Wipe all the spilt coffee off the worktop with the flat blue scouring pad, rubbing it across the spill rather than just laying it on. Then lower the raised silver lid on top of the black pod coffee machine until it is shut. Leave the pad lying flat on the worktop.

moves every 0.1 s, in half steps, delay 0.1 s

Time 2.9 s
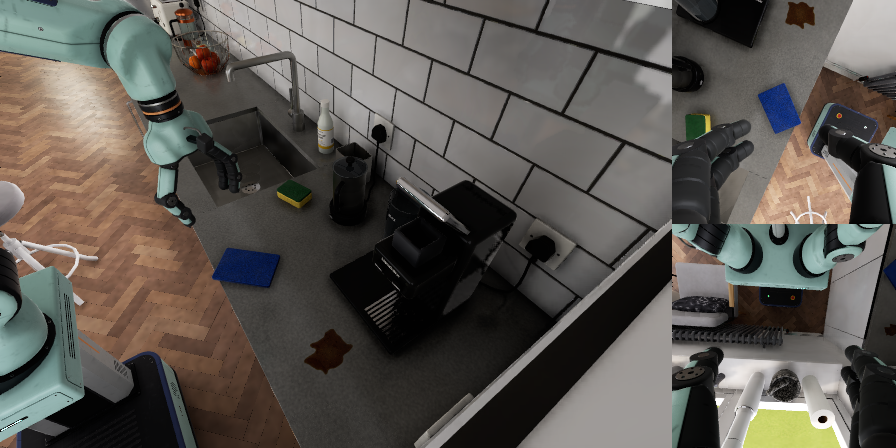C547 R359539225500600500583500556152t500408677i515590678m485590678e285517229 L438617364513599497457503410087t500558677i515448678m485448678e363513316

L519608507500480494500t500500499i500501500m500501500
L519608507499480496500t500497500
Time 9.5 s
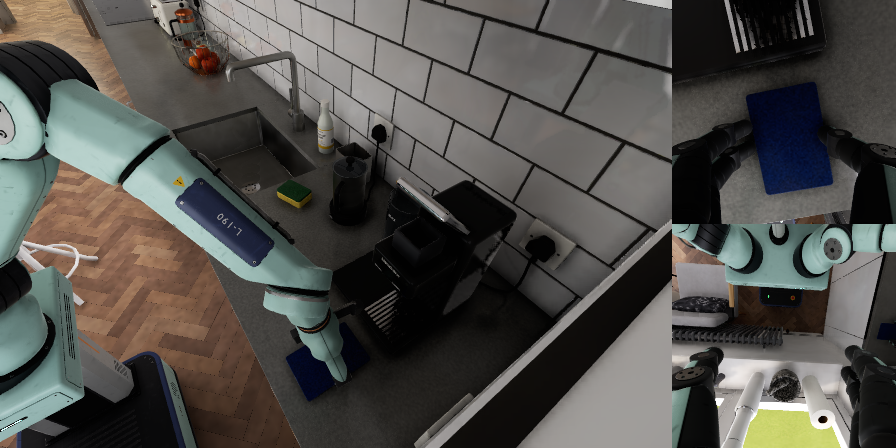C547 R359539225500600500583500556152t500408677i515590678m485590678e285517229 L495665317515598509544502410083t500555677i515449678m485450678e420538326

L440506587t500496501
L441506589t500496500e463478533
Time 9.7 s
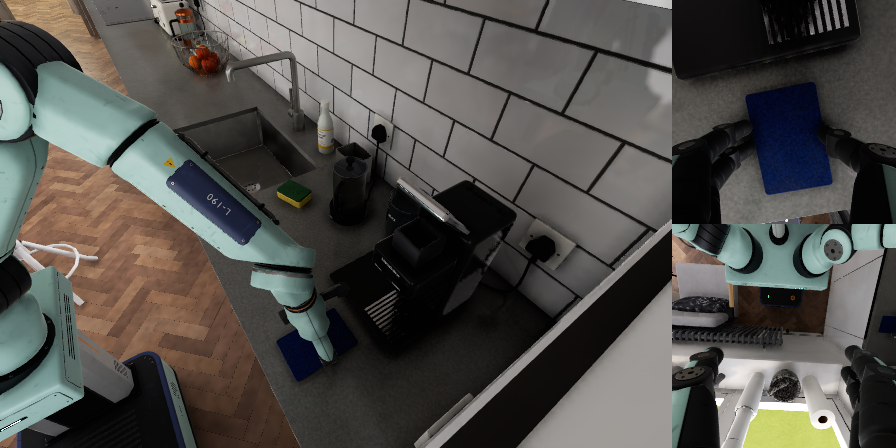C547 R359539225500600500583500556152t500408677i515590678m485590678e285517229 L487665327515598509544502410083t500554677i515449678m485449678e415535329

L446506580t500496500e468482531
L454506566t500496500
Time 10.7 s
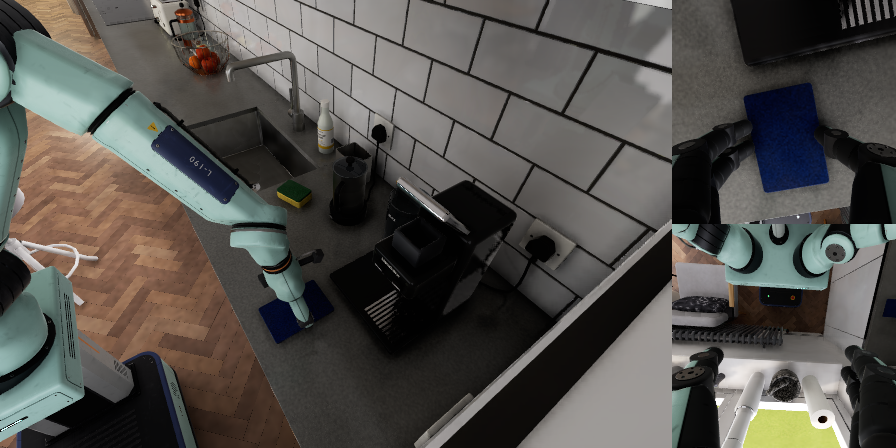C547 R360539225500600500583500556152t500408677i515590678m485590678e285517229 L479661339514599510544503410079t500550677i515449678m485449678e406530334

L518410487504502495500t500502500
L534406476505504491500
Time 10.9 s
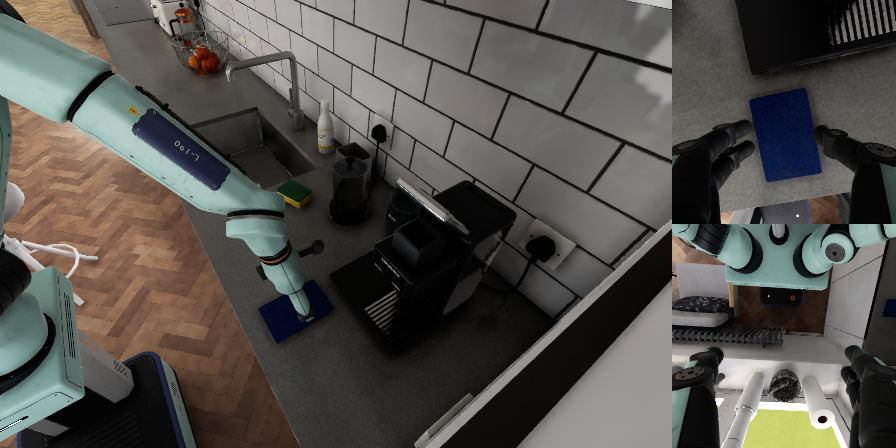C547 R359538225500600500583500556152t500408677i515590678m485590678e285517229 L482649337517598511543503410080t500551677i515449678m485449678e402526333

L546406469504504487500
L551408467504504485500
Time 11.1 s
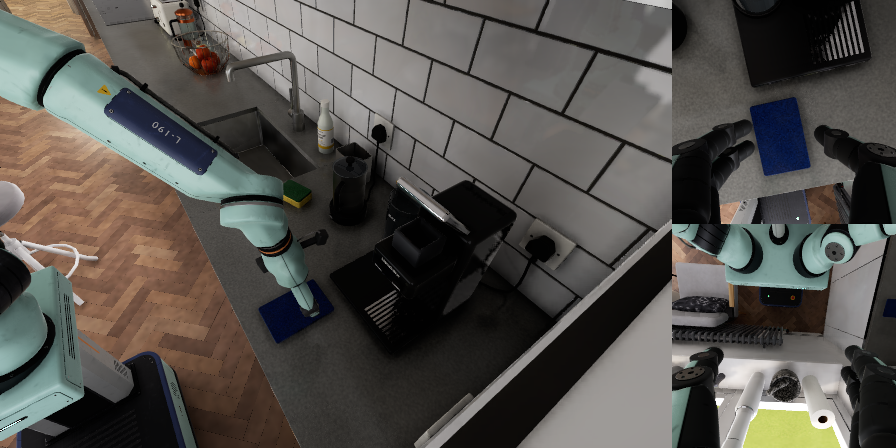C547 R360539225500600500583500556152t500408677i515590678m485590678e285517229 L487639334522597512542502409081t500552677i515449678m485449678e398524332

L551408467507506483500
L551406467507506483500
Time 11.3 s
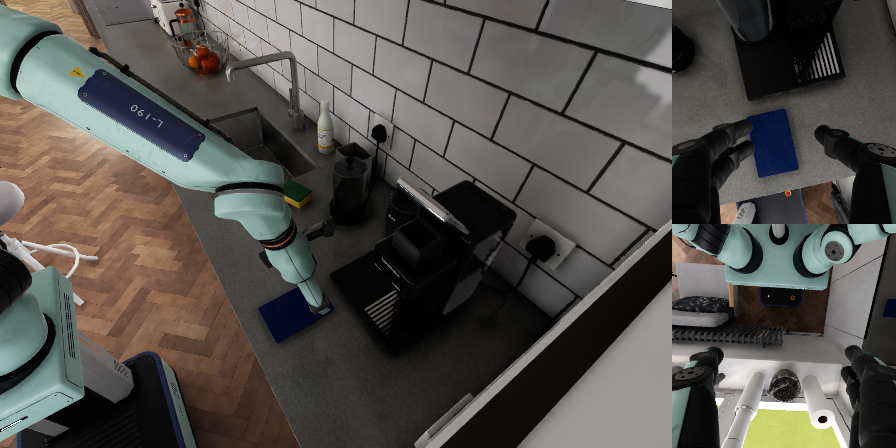C547 R359539225500600500583500556152t500408677i515590678m485590678e285517229 L493629330529595514540502408081t500552677i515449678m485449678e395523331

L549406466504506485500
L549406468505506483500
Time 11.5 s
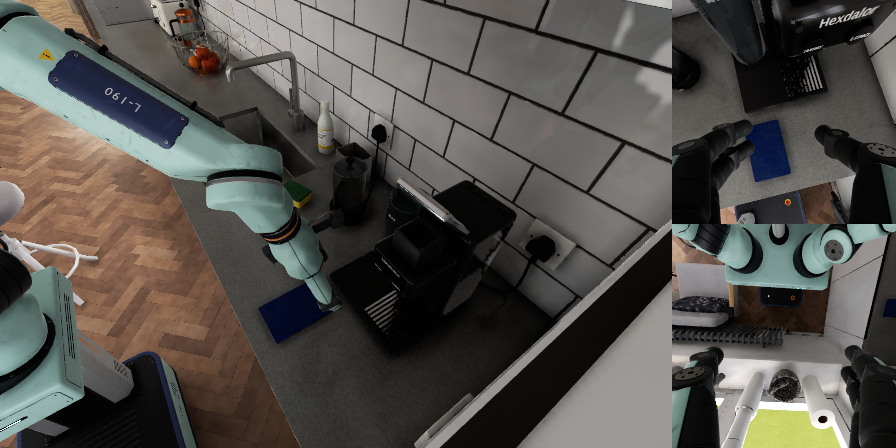C547 R360539225500600500583500556152t500408677i515590678m485590678e285517229 L497622328533593515538501408081t500552677i515449678m485449678e393522331

L546406469505506481500
L546404469505506481500
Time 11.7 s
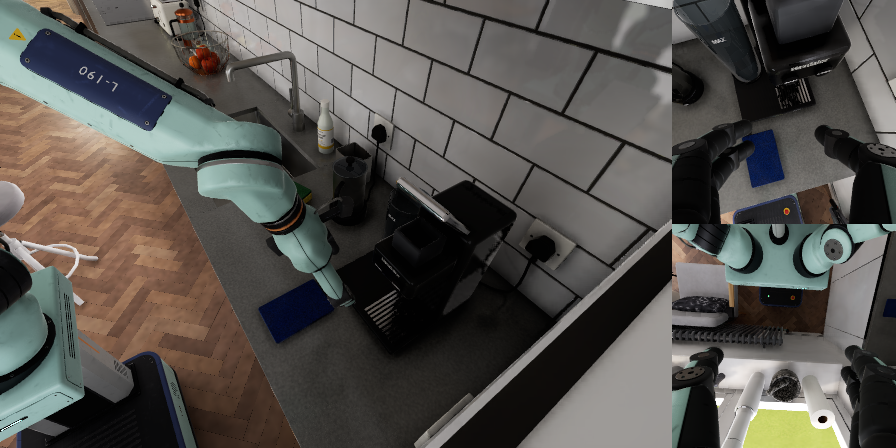C547 R360539225500600500583500556152t500408677i515590678m485590678e285517229 L503609324541590516536500407081t500552677i515449678m485449678e392521331

L546404471505508481500
L543404473505508481500
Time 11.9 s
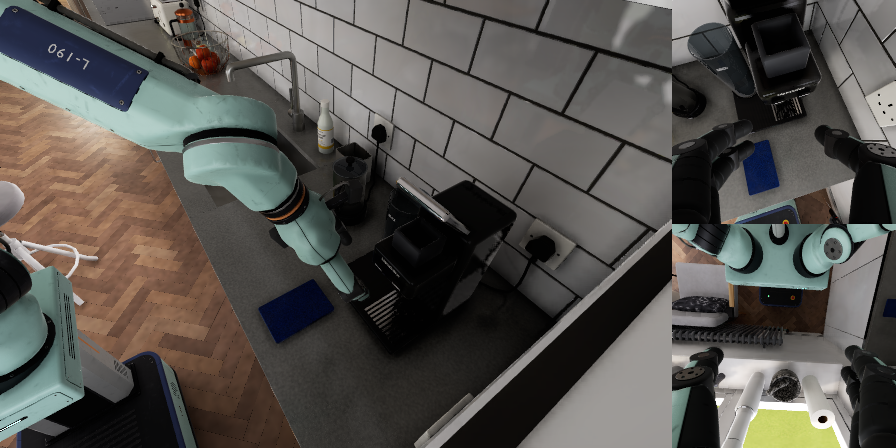C547 R360539225500600500583500556152t500408677i515590678m485590678e285517229 L507601321546587516534500406081t500552677i515449678m485449678e391521330

L543402473506508479500
L543402473506506479500
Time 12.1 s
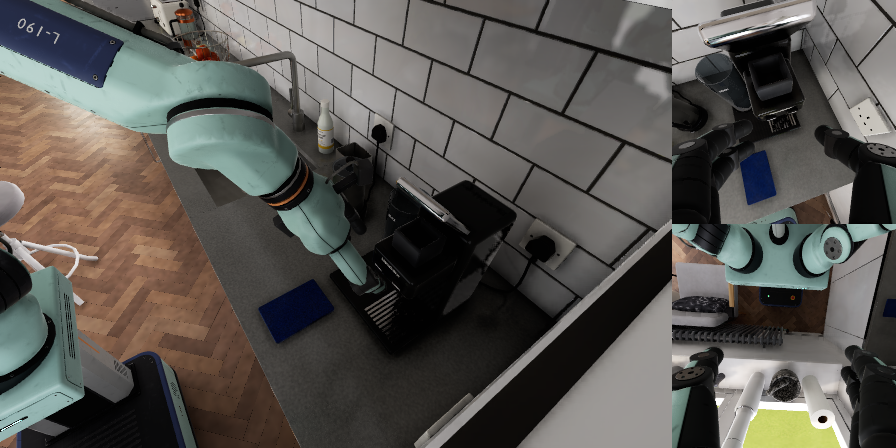C547 R360539225500600500583500556152t500408677i515590678m485590678e285517229 L512591319552584517531499405081t500552677i515449678m485449678e390520330

L543402473506506479500
L543404473508508479500
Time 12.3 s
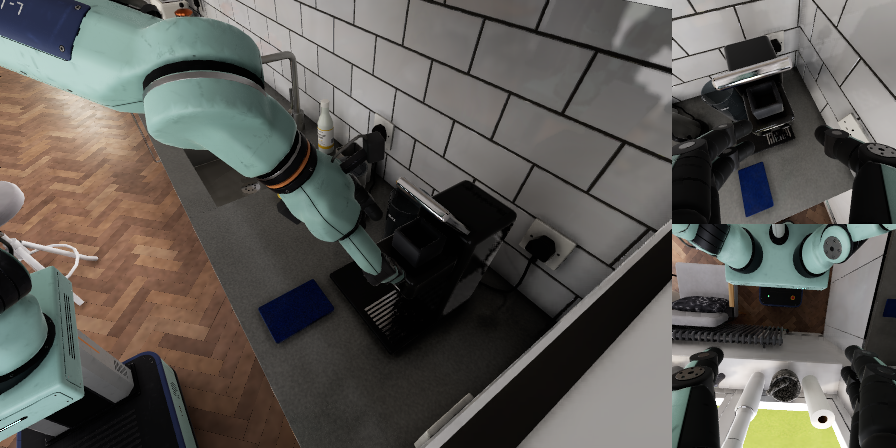C547 R359539225500600500583500556152t500408677i515590678m485590678e285517229 L517580316559579517529499404081t500552677i515449678m485449678e391521329

L541408474507508481500
L531426480504506485500
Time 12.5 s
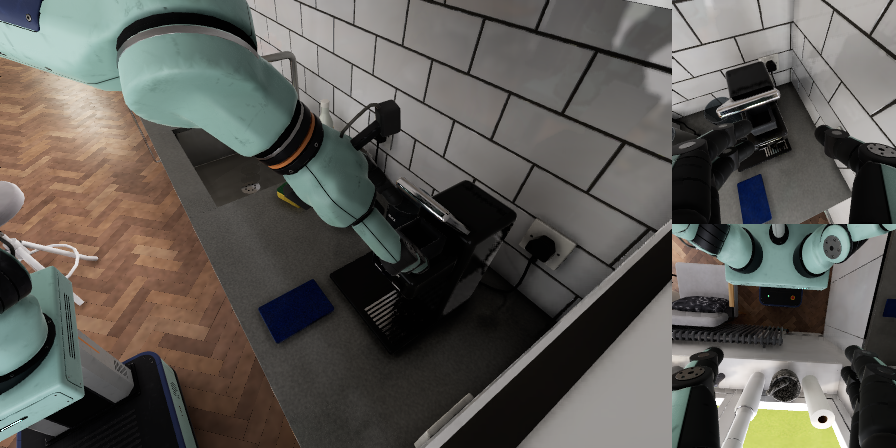C547 R360539225500600500583500556152t500408677i515590678m485590678e285517229 L521570313564575518526500404081t500552677i515449678m485449678e392521328

L523448486503504488500
L512474493
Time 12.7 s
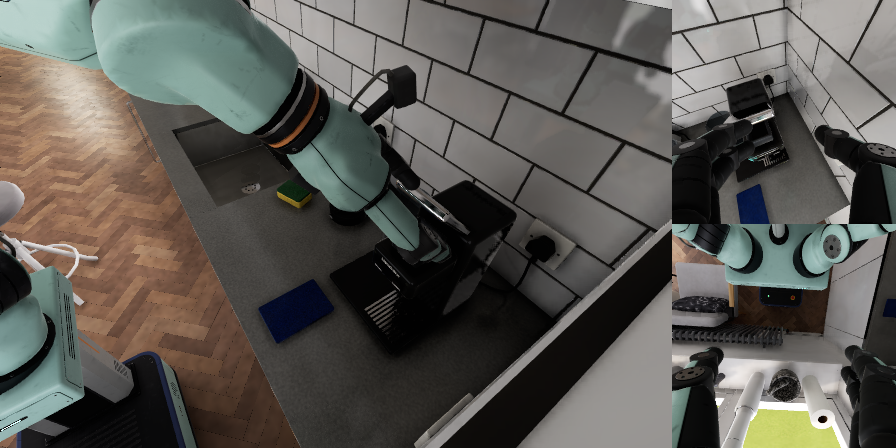C547 R360539225500600500583500556152t500408677i515590678m485590678e285517229 L524564311567572517525500403081t500552677i515449678m485449678e393521328

L505492497501500496500
hold
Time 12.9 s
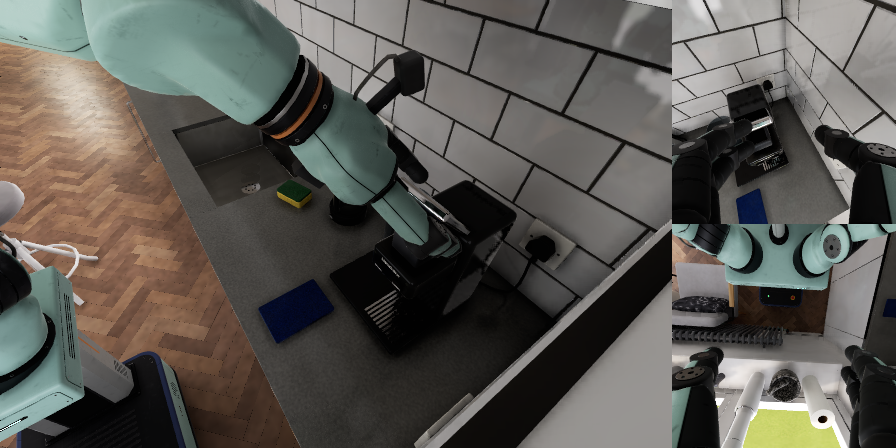C547 R360539225500600500583500556152t500408677i515590678m485590678e285517229 L524563311568571518525500403081t500552677i515449678m485449678e393521328

hold
L519504514
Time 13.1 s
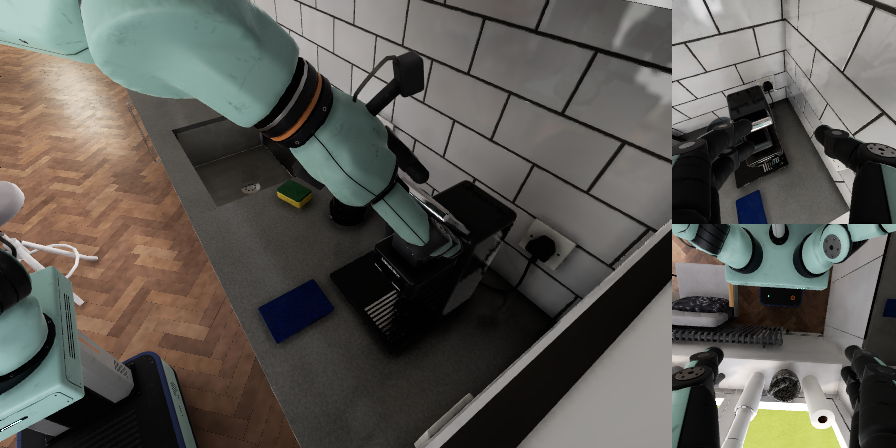C547 R359539225500600500583500556152t500408677i515590678m485590678e285517229 L525563311569571518525500403081t500552677i515449678m485449678e393521328

L542508529
L559514542
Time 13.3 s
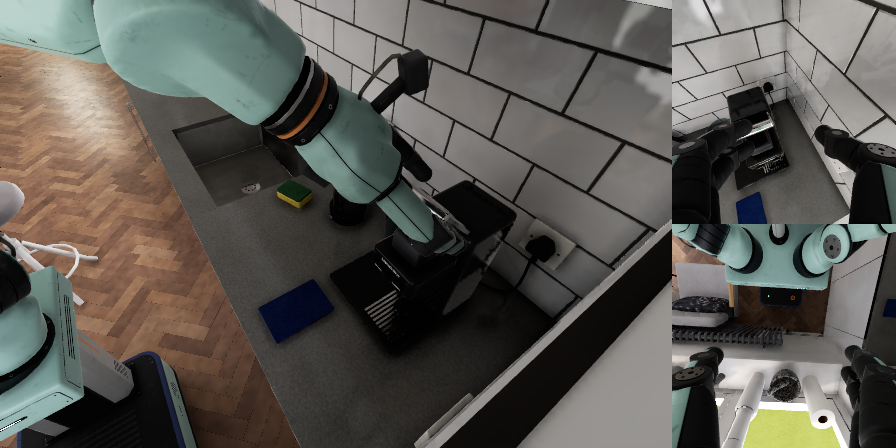C547 R359538225500600500583500556152t500408677i515590678m485590678e285517229 L530564315568571518525500403081t500552677i515449678m485449678e396523327

L563520543
L542534529
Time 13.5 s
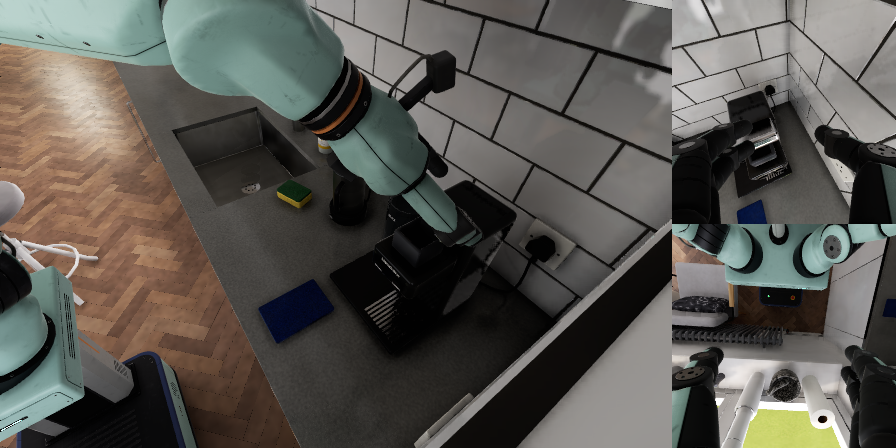C547 R360539225500600500583500556152t500408677i515590678m485590678e285517229 L535566318568571518525500403081t500552677i515449678m485449678e401525326

L514550510
L486556492
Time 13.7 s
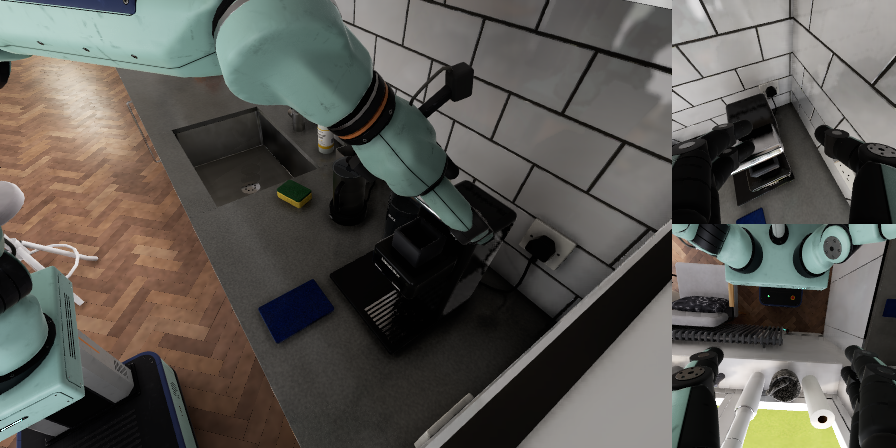C547 R360539225500600500583500556152t500408677i515590678m485590678e285517229 L537571320568571518525500403081t500552677i515449678m485449678e403526327

L470556481
L467558478
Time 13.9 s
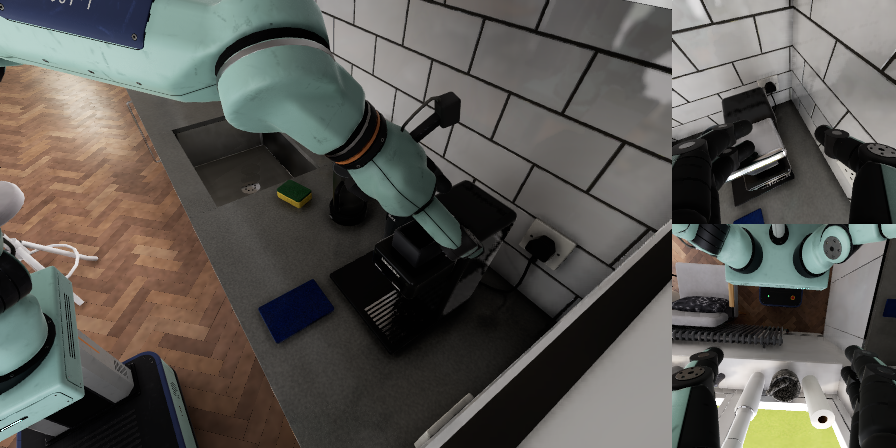C547 R360539225500600500583500556152t500408677i515590678m485590678e285517229 L534577318569571518525500403081t500552677i515449678m485449678e400525327

L472560482
L482554489m500501500
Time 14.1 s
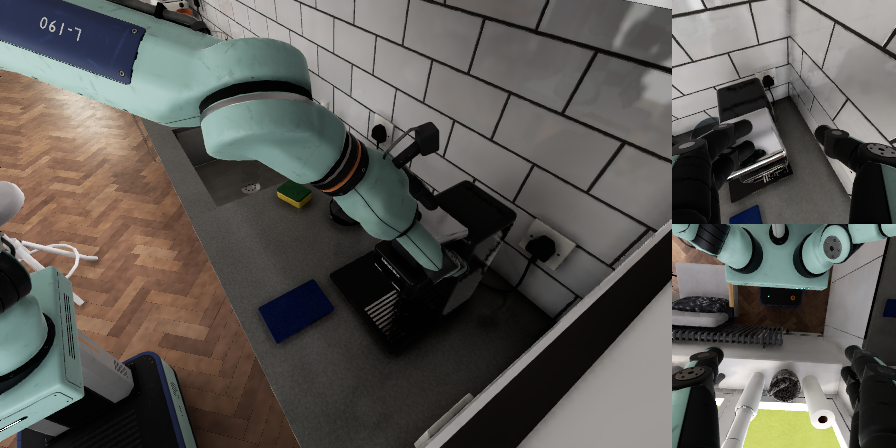C547 R359539225500600500583500556152t500408677i515590678m485590678e285517229 L531583316569570518525500403081t500552677i515449678m485449678e399524327

L491546493
L495544496
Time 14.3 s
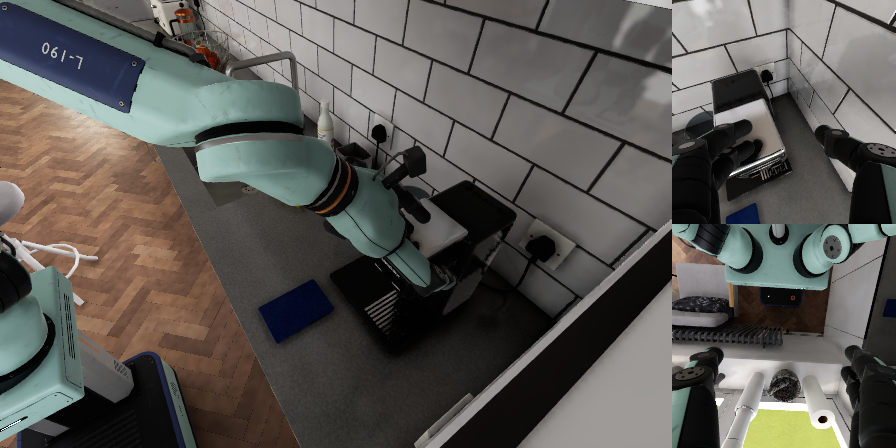C547 R359538225500600500583500556152t500408677i515590678m485590678e285517229 L531586315570569518524501403081t500552677i515449678m485449678e398523328

L497554497
L499550498
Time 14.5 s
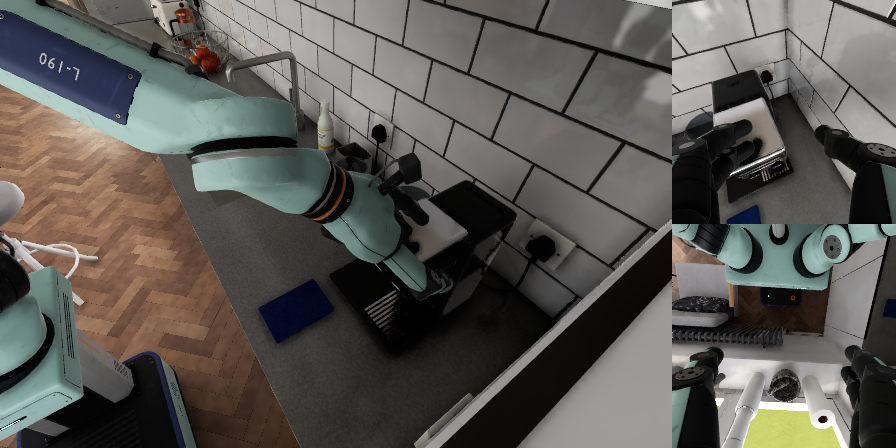C547 R359538225500600500583500556152t500408677i515590678m485590678e285517229 L530587315571568519523503403081t500552677i515449678m485449677e398523327

hold
Lm500501502
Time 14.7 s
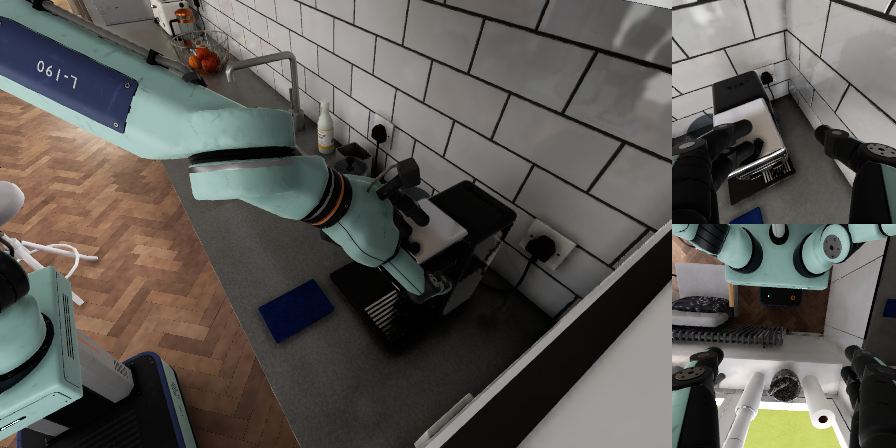C547 R359538224500600500583500556152t500408677i515590678m485590678e285517229 L530587315571568520523505403081t500552677i515449678m485448676e398524327

L498546499m500501503
L498542499t500502500i500498500m500500503
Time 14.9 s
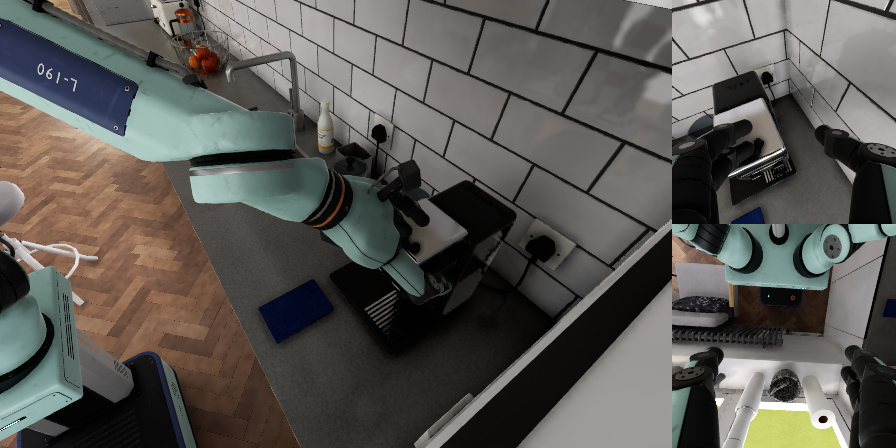C547 R359538224500600500583500556152t500408677i515590678m485590678e285517229 L530587315571568521522506403081t500552677i515449678m485448677e399524327

L498522499t500505500i500495500m500496503
L494500498t500508500i500492500m500491503
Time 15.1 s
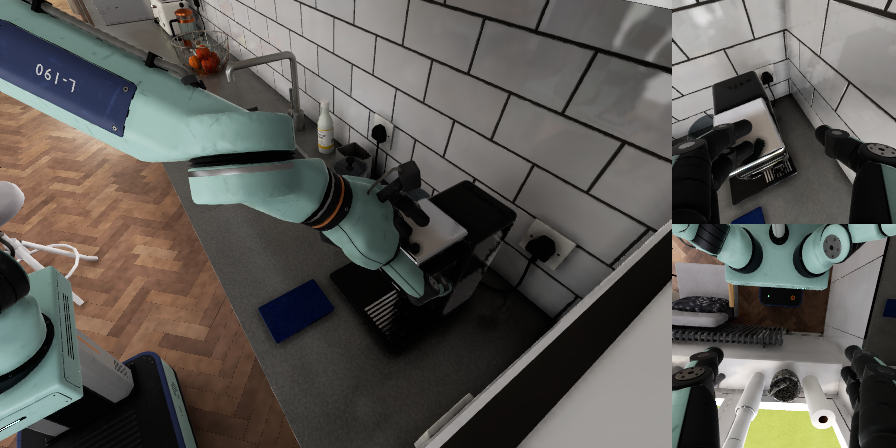C547 R359539224500600500583500556152t500408677i515590678m485590678e285517229 L530587315570569521523506403084t500554677i515447678m485447678e399524327

L486470492t500510500i500490500m500487502
L473444484t500511500i500489500m500483500
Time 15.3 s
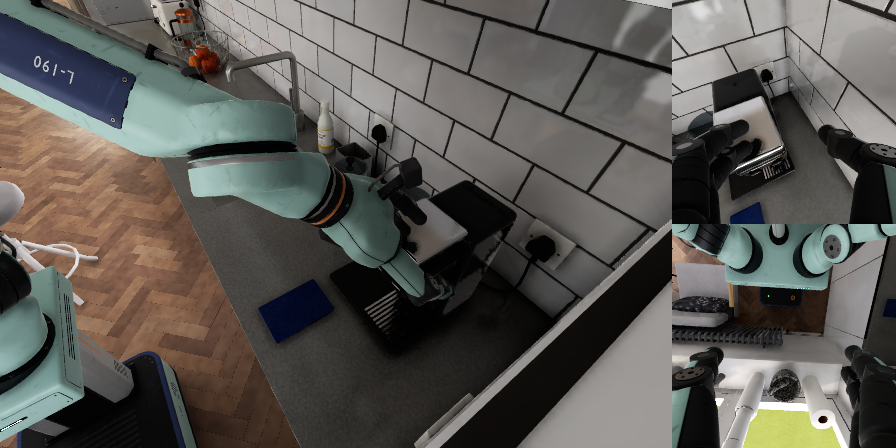C547 R360539225500600500583500556152t500408677i515590678m485590678e285517229 L529586314568570519524503403097t500560677i515442678m485440680e397523327

L451432467t500510500i500490500
L432444454m500496499
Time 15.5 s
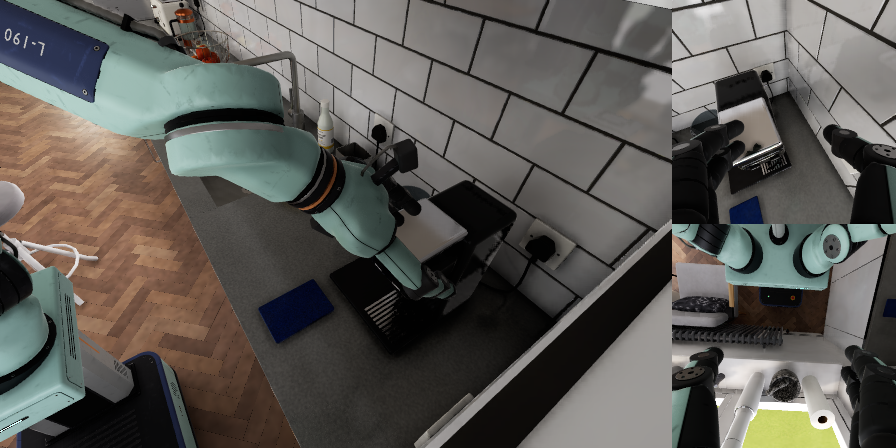C547 R360539225500600500583500556152t500408677i515590678m485590678e285517229 L524578311569570518525501403112t500567677i515435679m485431679e393521328

L427458450m500501499
L432464454
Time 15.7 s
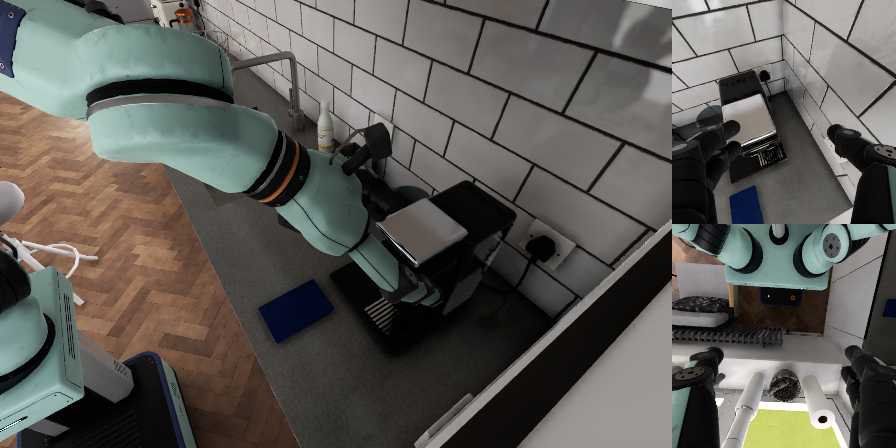C547 R359539225500600500583500556152t500408677i515590678m485590678e285517229 L516574306569570518525500403115t500569677i515432679m485431679e387519329

L444470461
L460478472e475492499
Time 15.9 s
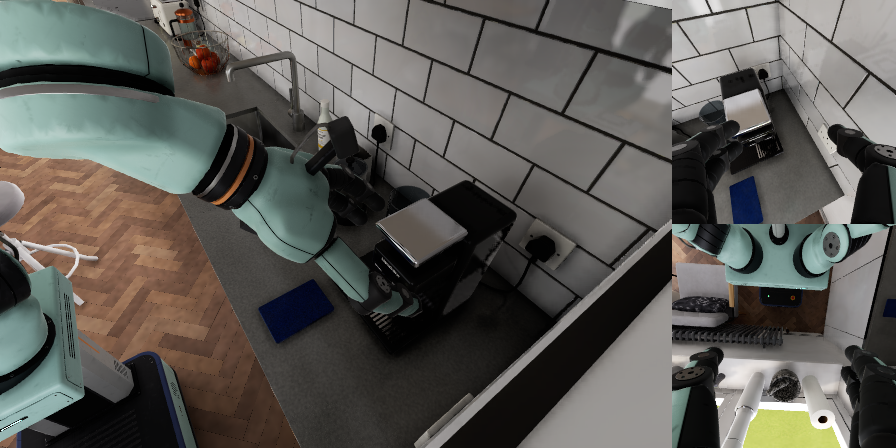C547 R359539225500600500583500556152t500408677i515590678m485590678e285517229 L510570302569570518525500403115t500569677i515432679m485432678e383518330

L480488484
L493498496
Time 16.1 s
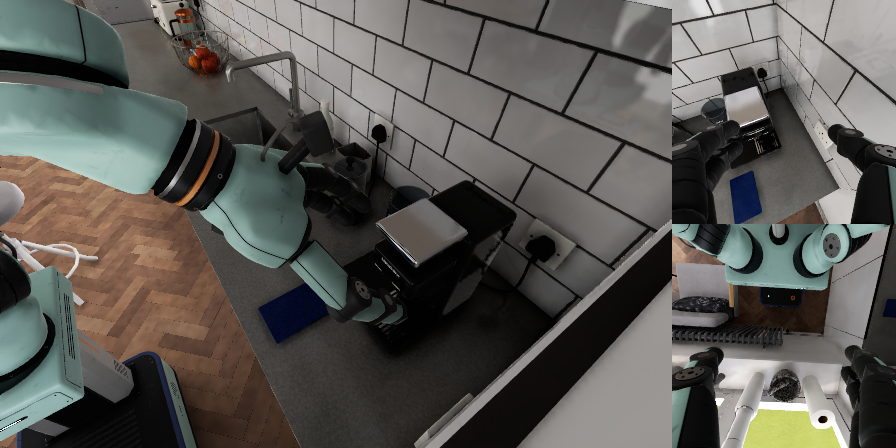C547 R359539225500600500583500556152t500408677i515590678m485590678e285517229 L507569299569570518525500403115t500570677i515432679m485432678e382517330

hold
hold
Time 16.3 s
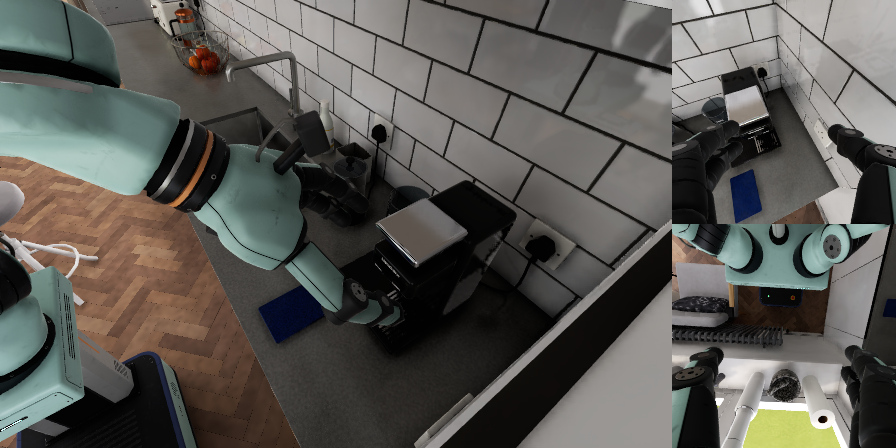C547 R360539225500600500583500556152t500408677i515590678m485590678e285517229 L507569300569571518525500403115t500570677i515432679m485432678e382517330

hold
hold
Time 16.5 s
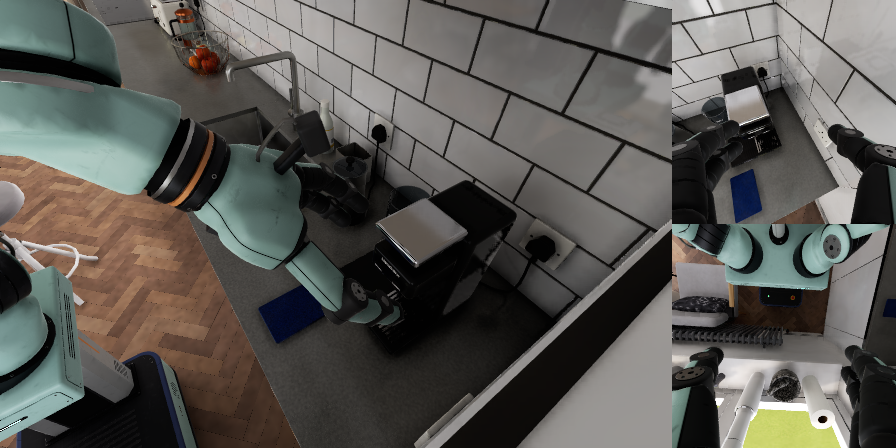C547 R359539225500600500583500556152t500408677i515590678m485590678e285517229 L507569300569571518525500403115t500570677i515432679m485432678e382517330

hold
hold
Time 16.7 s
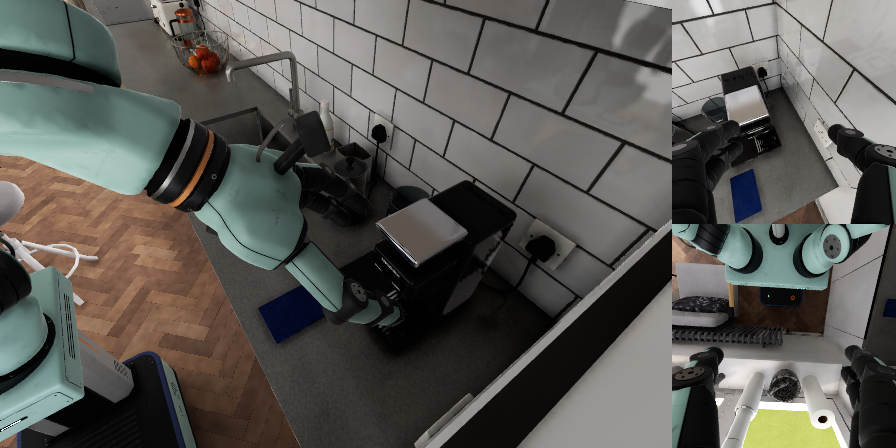C547 R360539225500600500583500556152t500408677i515590678m485590678e285517229 L507569300569571518525500403115t500570677i515432679m485432678e382517330

hold
hold
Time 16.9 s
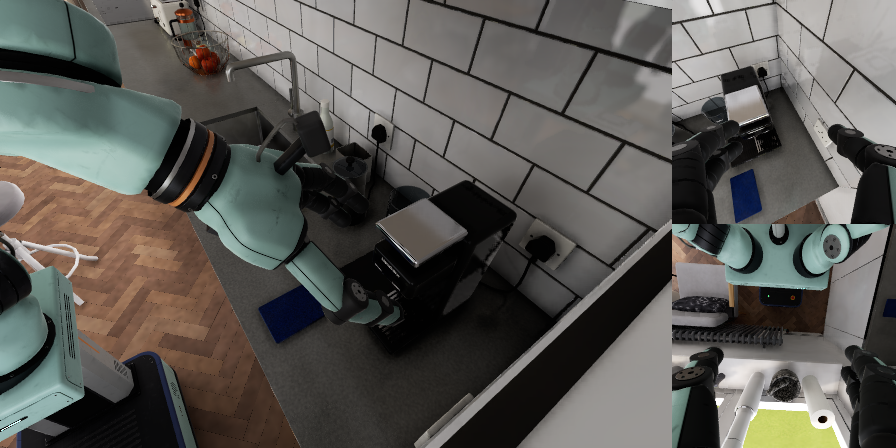C547 R360539225500600500583500556152t500408677i515590678m485590678e285517229 L507569300569571518525500403115t500570677i515432679m485432678e382517330

hold
hold
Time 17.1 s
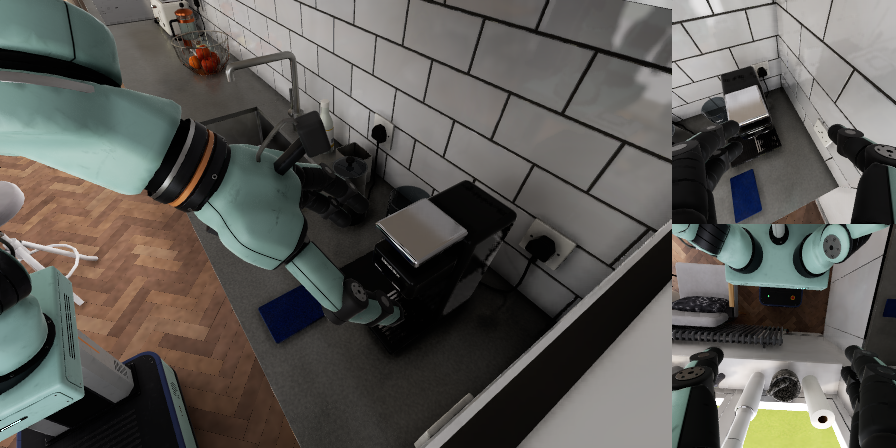C547 R360539225500600500583500556152t500408677i515590678m485590678e285517229 L507569300569571518525500403115t500570677i515432679m485432678e382517330

hold
hold
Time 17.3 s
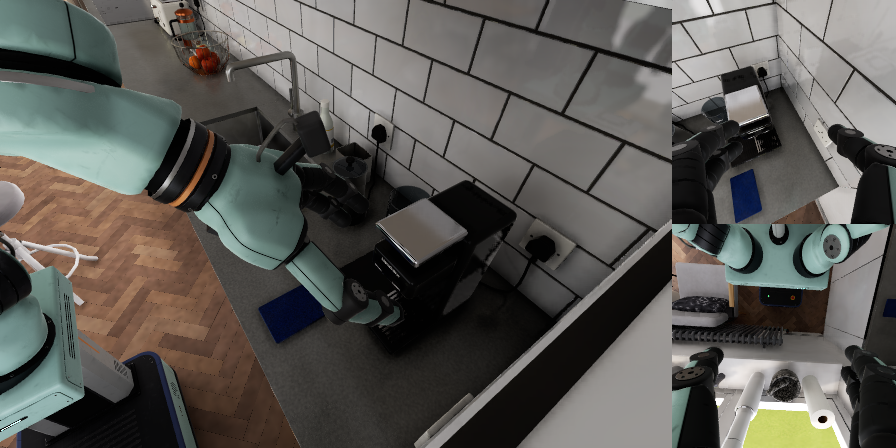C547 R360539225500600500583500556152t500408677i515590678m485590678e285517229 L507569300569571518525500403115t500570677i515432679m485432678e382517330

hold
hold
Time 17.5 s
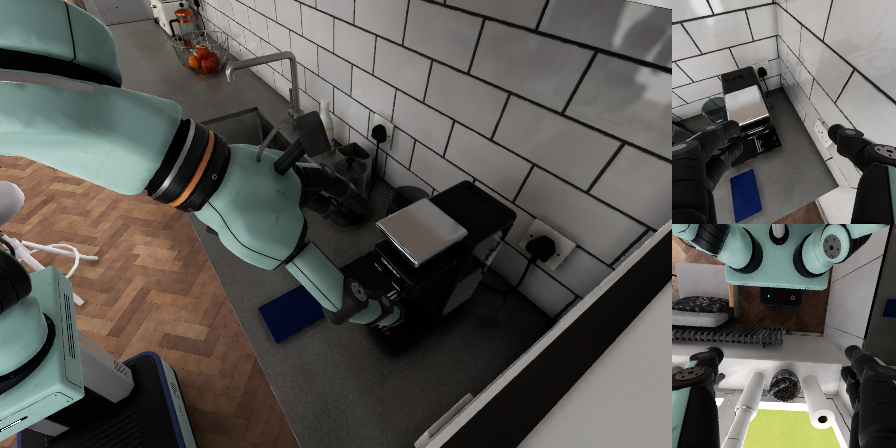C547 R360539225500600500583500556152t500408677i515590678m485590678e285517229 L507569300569571518525500403115t500570677i515432679m485432678e382517330

done
